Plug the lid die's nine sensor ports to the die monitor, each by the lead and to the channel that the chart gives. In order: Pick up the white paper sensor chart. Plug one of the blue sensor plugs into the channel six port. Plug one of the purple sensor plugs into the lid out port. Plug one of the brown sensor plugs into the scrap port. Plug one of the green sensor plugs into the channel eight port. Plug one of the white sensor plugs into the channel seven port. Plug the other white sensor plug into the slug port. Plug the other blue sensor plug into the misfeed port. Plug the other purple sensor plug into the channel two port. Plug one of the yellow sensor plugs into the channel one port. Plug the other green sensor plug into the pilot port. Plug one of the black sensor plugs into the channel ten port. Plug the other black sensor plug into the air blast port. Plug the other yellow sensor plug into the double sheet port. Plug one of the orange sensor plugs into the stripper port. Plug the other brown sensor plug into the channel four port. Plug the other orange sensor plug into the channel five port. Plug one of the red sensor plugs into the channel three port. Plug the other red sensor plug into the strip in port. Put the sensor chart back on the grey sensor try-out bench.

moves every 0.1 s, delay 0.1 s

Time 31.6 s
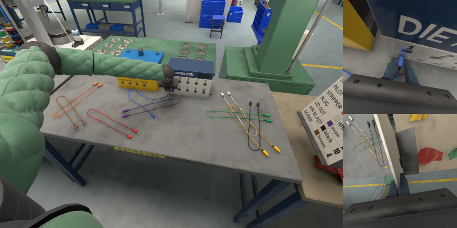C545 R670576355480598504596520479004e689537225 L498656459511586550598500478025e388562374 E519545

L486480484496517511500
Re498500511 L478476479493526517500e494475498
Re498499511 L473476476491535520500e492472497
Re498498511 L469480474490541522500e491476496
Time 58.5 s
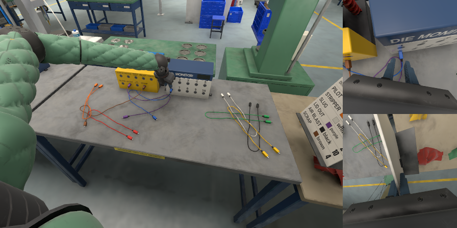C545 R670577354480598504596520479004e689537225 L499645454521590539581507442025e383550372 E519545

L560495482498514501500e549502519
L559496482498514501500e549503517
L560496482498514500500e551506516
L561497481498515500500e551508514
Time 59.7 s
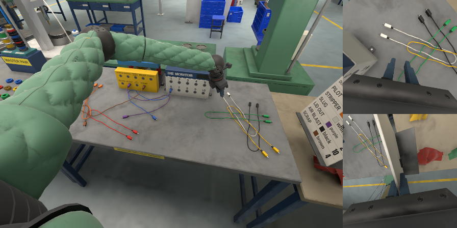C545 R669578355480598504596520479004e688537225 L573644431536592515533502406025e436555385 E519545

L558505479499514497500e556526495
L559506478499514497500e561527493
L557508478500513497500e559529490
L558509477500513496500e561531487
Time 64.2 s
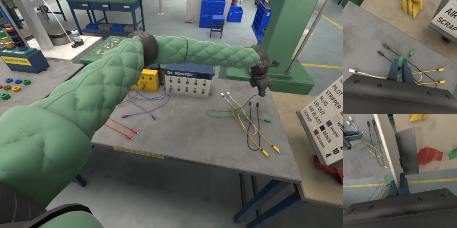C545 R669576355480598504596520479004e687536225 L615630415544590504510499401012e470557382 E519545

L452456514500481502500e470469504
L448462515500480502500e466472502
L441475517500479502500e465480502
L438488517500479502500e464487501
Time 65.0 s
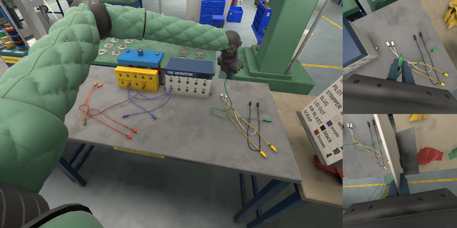C545 R669576355480598504596520479004e688536225 L572616429532591527562501421012e436535384 E519545

L445532516502481500500e477517500
L447533516502481500500e478517499
L447536517502481499500e480520499
L449537517503481498500e482522499
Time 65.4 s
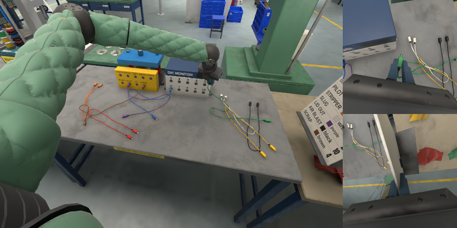C545 R669576354480598504596520479004e688536225 L551629436524590537581502442012e422538383 E519545

L452537518503482498500e485524499
L451540519503482498500e487527499
Re499502511 L458537519504484498500e491528499
L463536517504485498500e495528500
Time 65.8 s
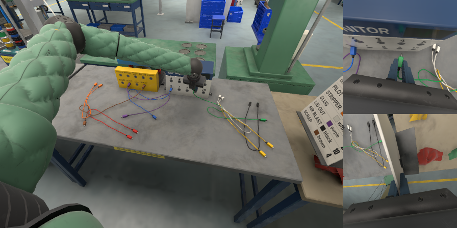C545 R670576354480598504596520479004e688536225 L531646444516588545593501464012e412546382 E519545

Re499504511 L476527512503489498500e502522501
L485518507502492498500
L493507503
hold
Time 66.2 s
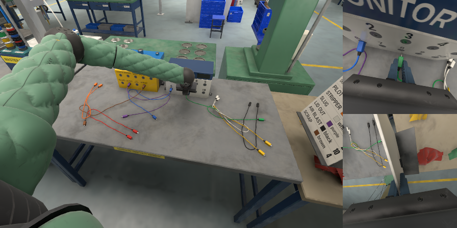C545 R670576354480598504596520479004e688537225 L523657449511586550598500478012e408554381 E519545

hold
hold
L499499500
hold
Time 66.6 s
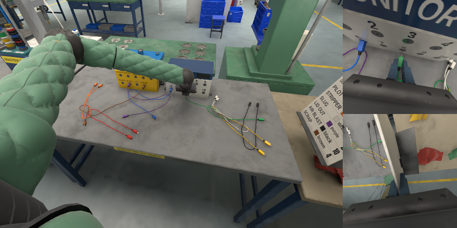C545 R670576354480598504596520479004e688537225 L523657449511586551598500479012e408555381 E519545

hold
hold
hold
hold
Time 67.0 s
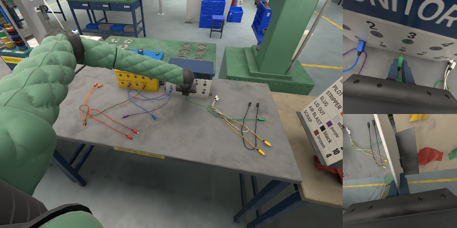C545 R670576354480598504596520479004e688537225 L523657449511586551598500478012e408555381 E519545

L499499502502500500500
L499499505503500500500
L500500508
L501499510
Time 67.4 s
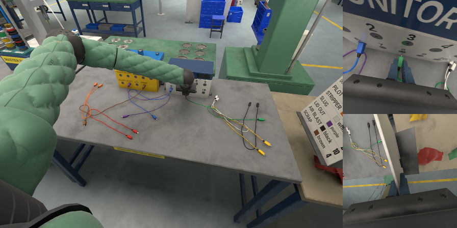C545 R670576354480598504596520479004e688537225 L523657451511584553598500479012e408555381 E519545

L501499510
L501498511
L501499509501500499500
L500499507
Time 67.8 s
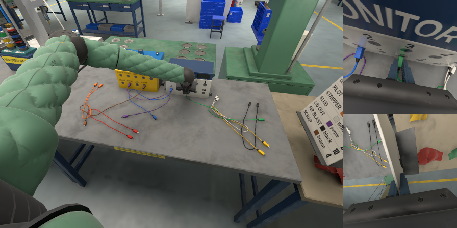C545 R670576355480598504596520479004e689537226 L524657455511585552598501478012e410556382 E519545

hold
hold
L499499501e509501502
L498499498
hold
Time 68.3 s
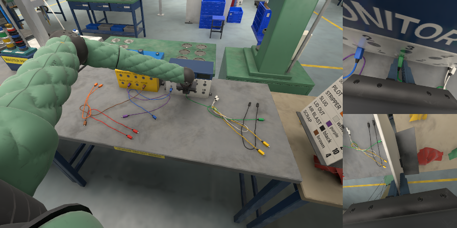C545 R670576355480598504596520479004e689537226 L524657455511585552598500479012e410556383 E519545

hold
hold
L499499498500500500513
hold
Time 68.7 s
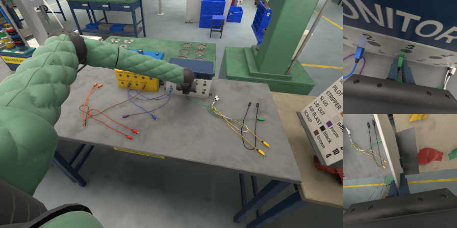C545 R670576354480598504596520479004e688537225 L523657454511584553598500479012e410555382 E519545

hold
hold
L499497499
L501490498
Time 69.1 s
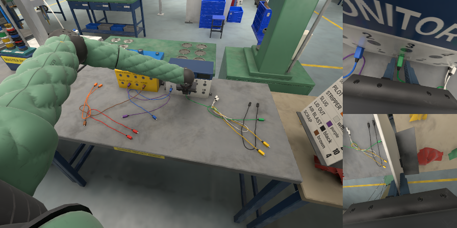C545 R670576354480598504596520479004e688537225 L524657453511584553598500479025e410556382 E519545

L507483496500501501500
L521477491501501502500
Re498500511 L537476486501502504500e541492508
L553484482501503505500e558495510
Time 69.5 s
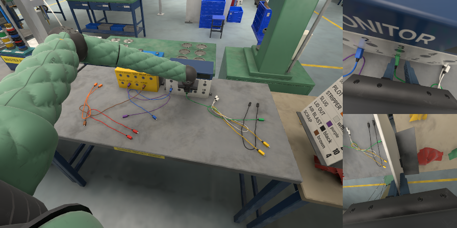C545 R670576354480598504596520479004e689537225 L527652452511584553598502478025e412553382 E519545

L560496481501503506500e568503509
L563504482501503506500e572508506
L562507486500504506500e576512503
Re498500511 L555514497500504505500e571520499
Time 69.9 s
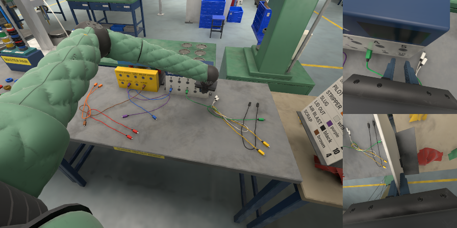C545 R670576355480598505596520479004e688536225 L551649445506584554596510474025e434551385 E519545

L544521507499504504500e561527496
L527523511499504503500e546527495
Re499502511 L513517511499503501500
L502509506
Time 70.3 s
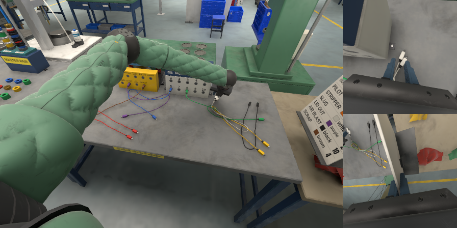C545 R669577355480598505596520479004e687536225 L570658446503585552593516468025e455557384 E519545

hold
hold
hold
L493500501504499492500
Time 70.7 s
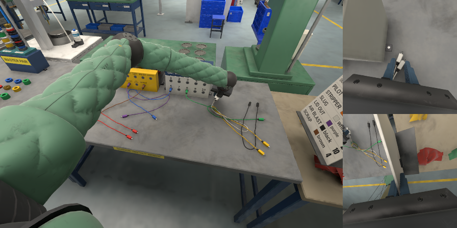C545 R669576354480598505596520479004e688536225 L571660448504585552593516467025e457559384 E519545

L489502502508498485500
L486504502508498484500
L491504500506499488500e489516500
L494505501e500511499
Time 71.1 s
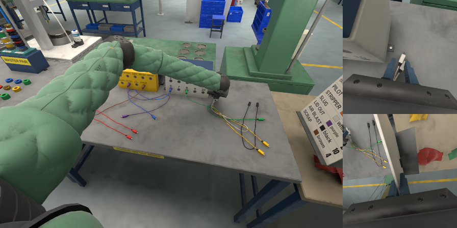C545 R669576355480598504596520479004e688536225 L568661449515580558595504470025e448562385 E519545

L497506500
L500503499
hold
L498501499
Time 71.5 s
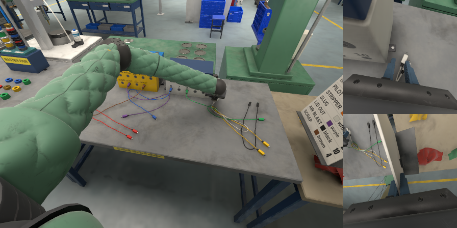C545 R669576354480598504596520479004e688536225 L567663449519577561595500470025e446564385 E519545

hold
hold
L498501499500500500500
hold
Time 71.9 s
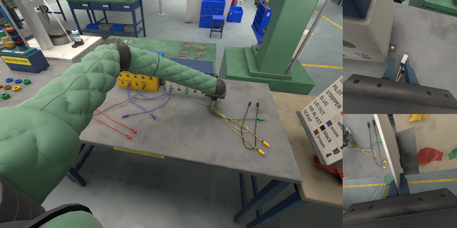C545 R669576355480598504596520479004e688536225 L567663449520577561595499470025e446564385 E519545

hold
L500501496
L502501493
L504501490
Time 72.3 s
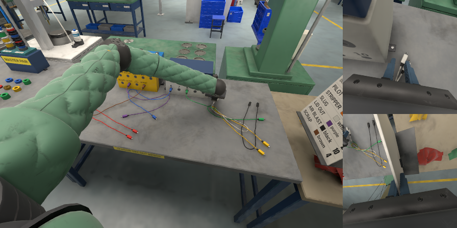C545 R669576355480598504596520479004e688536226 L568663449520577561596499470024e446564385 E519545

L504501490
L504501490
L504501490
L502499493
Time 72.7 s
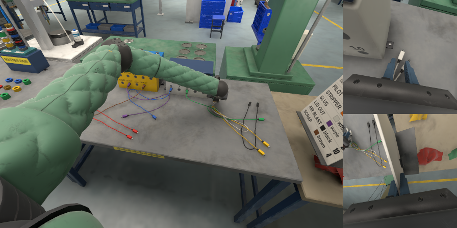C545 R669576355480598504596520479004e688536225 L570663446519576561596499470024e447564385 E519545

L500497496499501500500
L502495498495506502500
L505493497491511504500e513492500
L507492497490514505500
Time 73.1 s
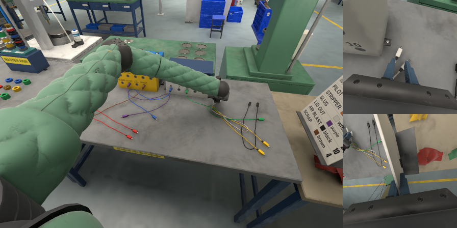C545 R669576355480598504596520479004e688536225 L571663444520578559595500467025e447564385 E519545

L507493496490514504500
L504496496493509502500
hold
hold
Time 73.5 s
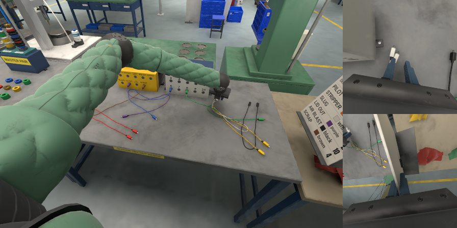C545 R669576354480598504596520479004e688536225 L574661443525586544588500452025e448560385 E519545

hold
L496499504506503497497
L493501509511505494497
L491504509511505494500
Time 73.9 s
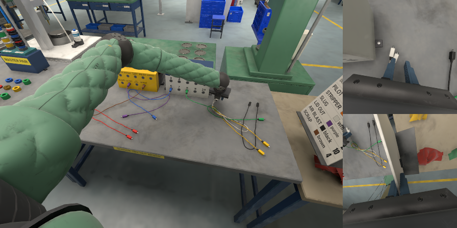C545 R669576354480598504596520479004e688536225 L574661444527585546587500450025e447560385 E519545

L493504507508503495500e499513499
L496504503505502497500
L498505500
hold
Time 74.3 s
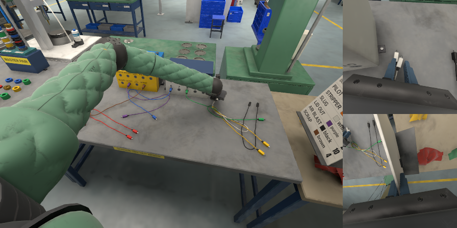C545 R669576354480598504596520479004e688536225 L572663447535577554584500446022e443563385 E519545

L499501499
L498499499
L498499499500500500497
hold
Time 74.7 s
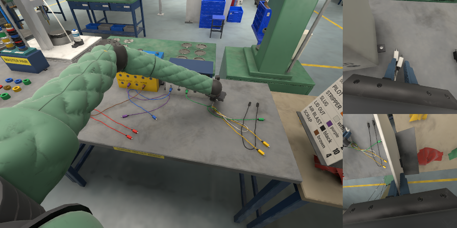C545 R669576354480598504596520479004e688536225 L571665447535577554584500445022e442564385 E519545

hold
hold
L499499499500500500497
hold
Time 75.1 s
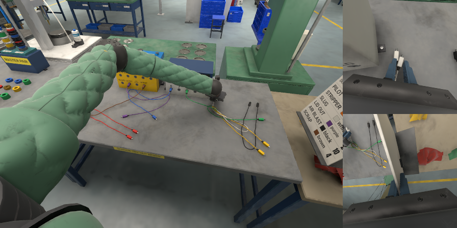C545 R669576355480598504596520479004e688536225 L572665447535577554584500445019e442564385 E519545

L498499499500500500497
L498498499
L498498499500500500497
hold
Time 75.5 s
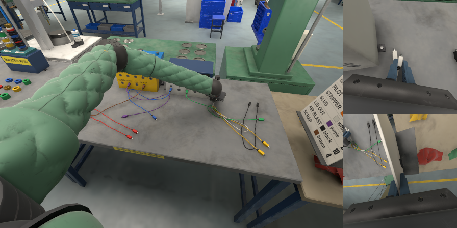C545 R669576354480598504596520479004e688536225 L571665447535577554584500445013e442564385 E519545

hold
hold
L502498495
L506498491500499499500
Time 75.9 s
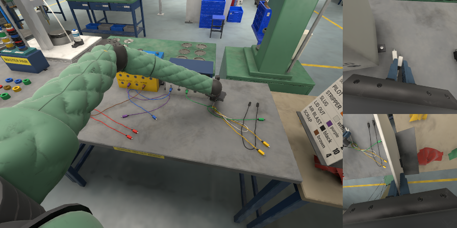C545 R669576354480598504596520479004e688536225 L571665447535577554584500445013e442564385 E519545

L508498489
L508498490
L505498494
L501498497
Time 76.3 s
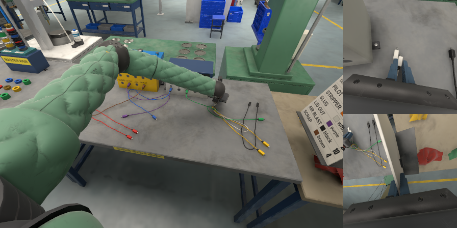C545 R669576354480598504596520479004e688536225 L575664443535577554584500446013e444565385 E519545

hold
hold
hold
L499494499
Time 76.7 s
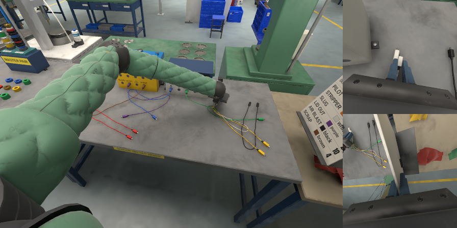C545 R669576354480598504596520479004e688536225 L575664443535576554584500446013e444566385 E519545

L499490498500501500500e509496500
L502489493500504500500
L505493488500508500500
L507499485500510500500
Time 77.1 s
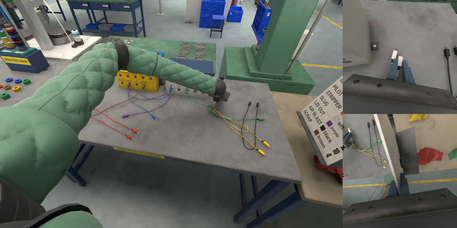C545 R669576354480598504596520479004e688536225 L576661441537577553582500443013e444563385 E519545

L507503487500510500500
L504506491500507500500
L501507496
L499505498
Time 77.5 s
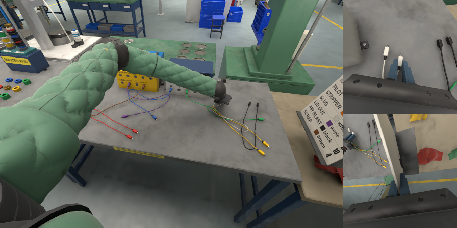C545 R669576355480598504596520479004e688536225 L579663437542577548575500434013e444563385 E519545

hold
hold
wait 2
L498498499500500500509
hold
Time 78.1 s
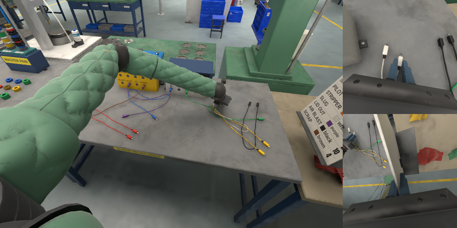C545 R669576354480598504596520479004e688536225 L579665437543577548575500434013e444564385 E519545

hold
hold
L499500499498500501500
L499501500495500504500e524493500
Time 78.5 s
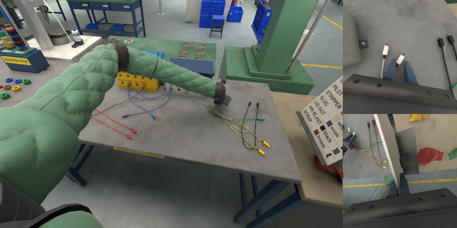C545 R669576355480598504596520479004e688536225 L579664437542577548575500434022e444564385 E519545

L500502500492500507500
L500501500491500508500
L499502499492500507500
hold
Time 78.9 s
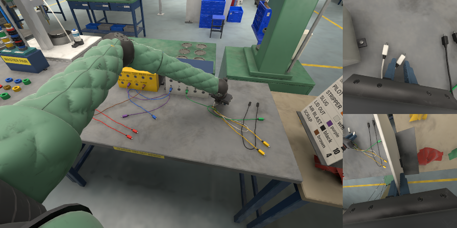C545 R669576354480598504596520479004e688536225 L579666437536584541575500434022e450559385 E519545

hold
hold
L498498499500500500497
L499498499500500500496
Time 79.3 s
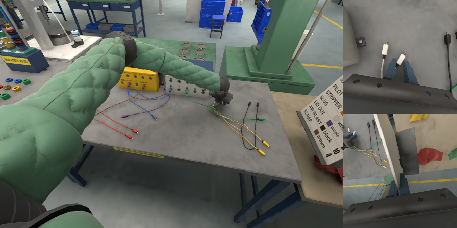C545 R669576354480598504596520479004e688536225 L579666437533587538575500434022e452558385 E519545

hold
L499498499500500500497
hold
L498498499500500500497
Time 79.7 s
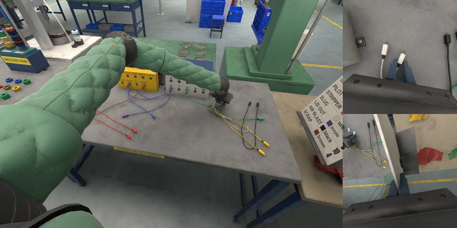C545 R669576354480598504596520479004e688536225 L579666437533587537575500434015e452558385 E519545

hold
hold
L499498499500500500497
hold
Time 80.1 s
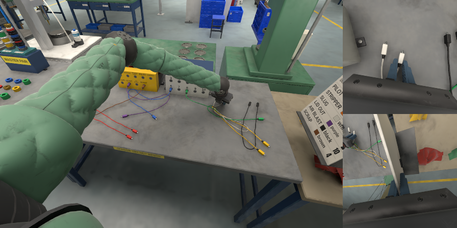C545 R669576354480598504596520479004e688536225 L579666437533587537575500434013e452558385 E519545

hold
hold
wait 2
L498498499501500499506
hold
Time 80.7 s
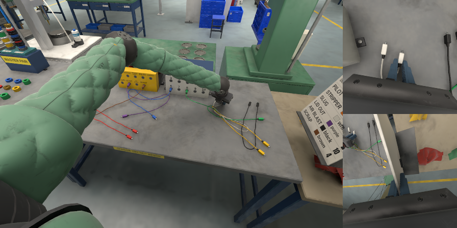C545 R669576354480598504596520479004e688536225 L579666438533587537575500434013e452558385 E519545

L498499499500500500500
hold
L501498501
L505498506
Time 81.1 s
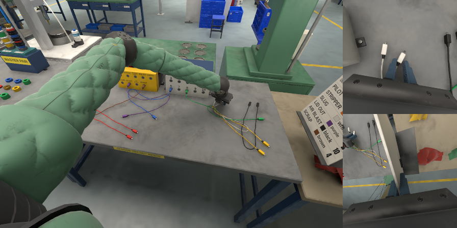C545 R669576354480598504596520479004e688536225 L579666438533587537575500434019e452558385 E519545

L506498507500500500481
L503498504
hold
L498498499
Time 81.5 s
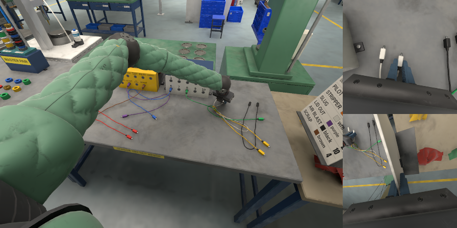C545 R669576354480598504596520479004e688536225 L581666440533587537575500434012e454559384 E519545

hold
hold
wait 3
L496491498500499500500
L491482497500498500500e501494500
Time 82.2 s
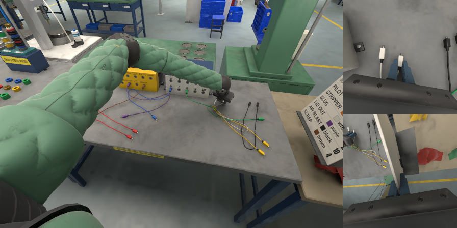C545 R669576354480598504596520479004e688536225 L581666440533587537575500434012e454559384 E519545

L485466496499496500500e494482501
L479454493499495500500e486475501
L474444492499494501500e479471500
Re499499511 L470441492498493501500e477470499
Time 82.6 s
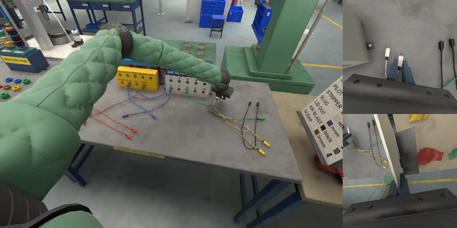C545 R669575354480598504596520479004e688536225 L576654439531587538578499437012e448550385 E519545

L466442494498492501500e475470498
L461445495499491501500e474472497
L453458497499491501500e467478495
L445470501499490501500e463485494
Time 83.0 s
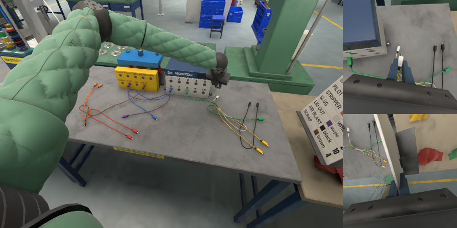C545 R669576354480598505596520479004e688536225 L563632436526588540584500446012e433535384 E519545

L439492507500490500500e463498495
L438511511500490500500e465510496
L439527513501490500500e470518497
L444533514501490500500e477522498
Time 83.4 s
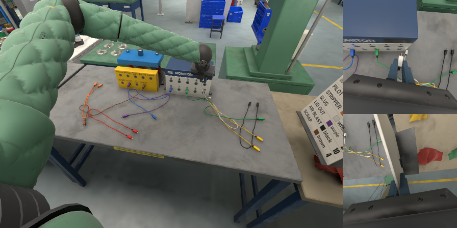C545 R669576355480598504596520479004e688536226 L540627439520588543591499459012e415531381 E519545

L448538514502491500500e479525498
L452539516502491499500e484528499
L458541515503492499500e490528500
L465538515503493499500e496528501
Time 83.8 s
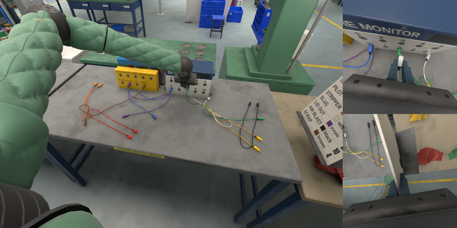C545 R670576355480598504596520479004e688537225 L520643445515587547596500471012e403539379 E519545

L478531511503495500500e505523503
L489522508502497500500e510518504
L497510503
L498503500500499500500
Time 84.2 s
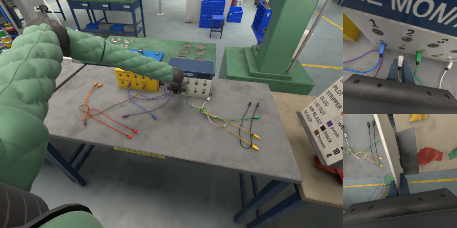C545 R670576354480598504596520479004e689537225 L510656451512585551598500479012e401547379 E519545

hold
hold
hold
hold
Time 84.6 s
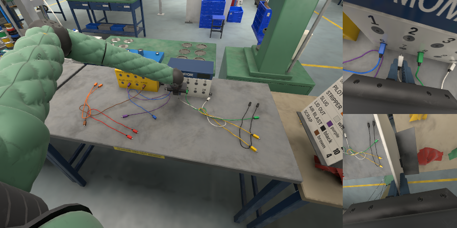C545 R670576354480598504596520479004e688537225 L510657451511585551598500479012e401548379 E519545

L499498503
L500497507501501500500
L501497509
L501498510
